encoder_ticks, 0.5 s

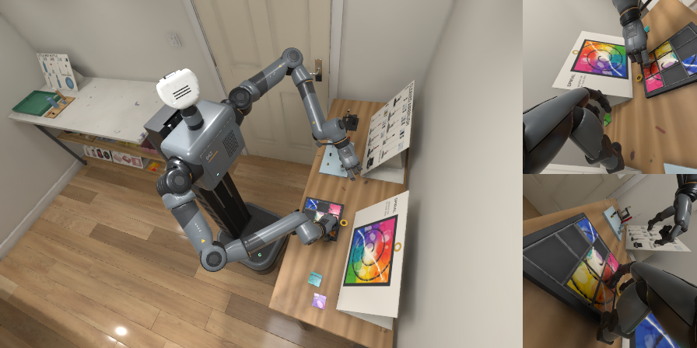R joints 40 35 -59 92 63 -40 -47, 582 14 19, 37 8 -92, -4 100 7, 27, tips 17 16 108, 27 75 109, 6 45 64, -13 42 57. L joints 65 89 -95 119 37 -18 28, 573 265 138, 29 16 -94, -65 75 -7, 36, tips 17 -10 114, 27 -82 115, 6 -44 75, -13 -41 66. Torso joints 730. Base. Camera 709 -417 1120, -42 42 -81, 85 49 -19
2507,2447,1372,3099,2770,1597,1514,27,17,16,108,27,75,109,6,45,64,-13,42,57,2787,3066,972,3405,2466,1841,2372,36,17,-10,114,27,-82,115,6,-44,75,-13,-41,66,730,0,0,2048

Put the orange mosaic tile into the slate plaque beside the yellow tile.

2508,2450,1374,3103,2770,1594,1517,33,17,13,109,27,80,109,6,45,64,-13,42,57,2787,3066,972,3405,2466,1841,2371,36,17,-11,113,27,-82,114,6,-44,74,-13,-41,66,730,0,0,2048
